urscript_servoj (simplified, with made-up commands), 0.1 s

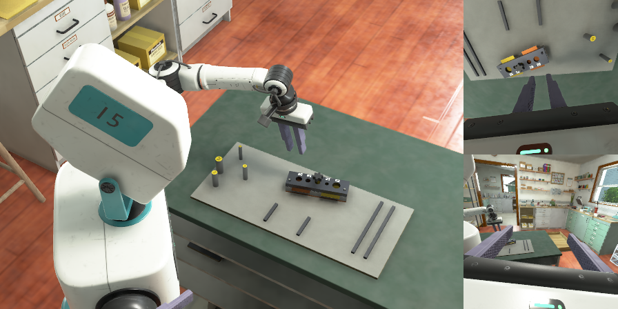R joints -4 52 112 142 -41 94 23, 191 -297 466, 84 54 -7, 53 -84 -8, 128. L joints 80 65 -72 97 -103 91 -101, 515 397 145, 21 7 -98, -74 66 -11, 26. Torso joints 347. Base. Camera 161 -837 1363, 10 71 -70, 98 -19 -5
right: servoj([-0.0728, 0.9046, 1.9607, 2.4765, -0.7128, 1.6344, 0.4041])
right: rq_move(0)
left: servoj([1.3894, 1.1354, -1.2536, 1.6884, -1.7924, 1.5825, -1.7664])
left: rq_move(203)
set_torso([0.347])
set_base([0.000, 0.000, 0.0000])

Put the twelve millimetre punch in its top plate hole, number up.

left: servoj([1.3626, 1.1997, -1.2378, 1.7657, -1.8129, 1.5467, -1.5622])
set_base([0.000, 0.000, -0.0003])
